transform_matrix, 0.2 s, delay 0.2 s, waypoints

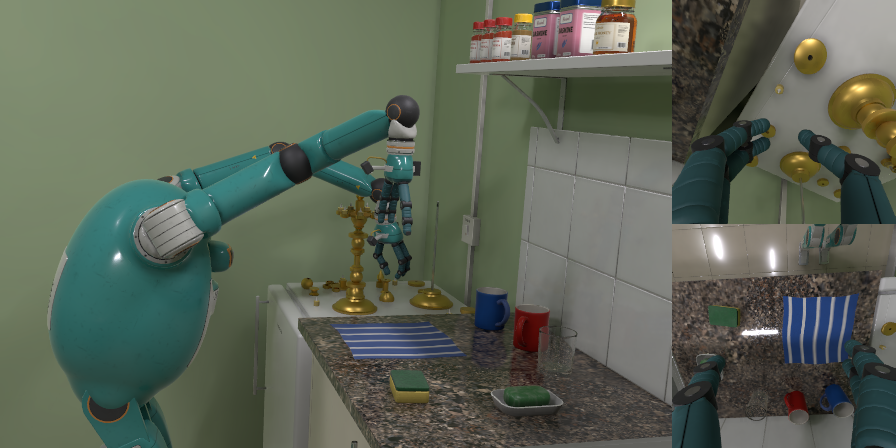R 510 -321 367, 0 0 -100, 0 100 0, 126, tips 0 -75 146, 12 74 147, -12 74 147. L 659 127 152, 23 8 -97, -52 85 -5, 30, tips 0 24 145, 12 -23 146, -12 -23 147. Base. Camera -9 -1883 633, 24 96 -17, 97 -23 4
right matrix: -1.000 0.000 0.001 0.510 0.000 1.000 0.000 -0.321 -0.001 0.000 -1.000 0.367; gripper: 0.126; thumb: 0.000 -0.075 0.146; index: 0.012 0.074 0.147; middle: -0.012 0.074 0.147
left matrix: -0.821 -0.524 0.227 0.659 -0.520 0.850 0.084 0.127 -0.237 -0.050 -0.970 0.152; gripper: 0.030; thumb: 0.000 0.024 0.145; index: 0.012 -0.023 0.146; middle: -0.012 -0.023 0.147
base: 0.000 0.000 0.000

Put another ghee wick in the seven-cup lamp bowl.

left matrix: -0.795 -0.577 0.189 0.662 -0.572 0.816 0.082 0.113 -0.202 -0.043 -0.979 0.065; gripper: 0.031; index: 0.012 -0.024 0.146
